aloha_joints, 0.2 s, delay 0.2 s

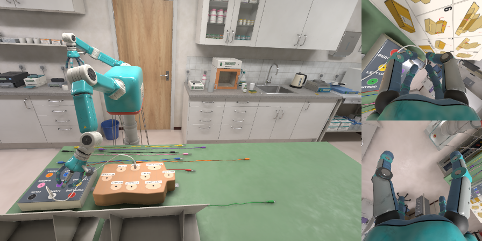R joints 104 45 -53 91 113 -115 -13, 398 -124 1336, -1 0 -100, 0 100 0, 126, tips 0 -73 123, 72 0 123, 0 72 123, -72 0 123. L joints -38 129 -65 95 95 43 -69, 131 804 1037, 51 37 -77, -18 93 33, 27, tips 0 20 123, 20 0 123, 0 -20 123, -20 0 123. Torso joints 556. Base. Camera -271 1355 1625, -12 -88 -47, -99 11 5
[-0.663, 2.247, -1.135, 1.655, 1.650, 0.755, -1.205, 0.21, 0.000, 0.020, 0.123, 0.020, 0.000, 0.123, 0.000, -0.020, 0.123, -0.020, 0.000, 0.123, 1.818, 0.783, -0.927, 1.585, 1.971, -2.014, -0.226, 1.00, 0.000, -0.073, 0.123, 0.072, 0.000, 0.123, 0.000, 0.072, 0.123, -0.072, 0.000, 0.123, 0.556, 0.000, 0.000, 0.000]

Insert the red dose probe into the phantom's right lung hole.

[-0.707, 2.084, -1.169, 1.350, 1.457, 0.836, -0.998, 0.21, 0.000, 0.021, 0.123, 0.021, 0.000, 0.123, 0.000, -0.020, 0.123, -0.021, 0.000, 0.123, 1.817, 0.784, -0.927, 1.585, 1.970, -2.014, -0.227, 1.00, 0.000, -0.073, 0.123, 0.072, 0.000, 0.123, 0.000, 0.072, 0.123, -0.072, 0.000, 0.123, 0.556, 0.000, 0.000, 0.000]
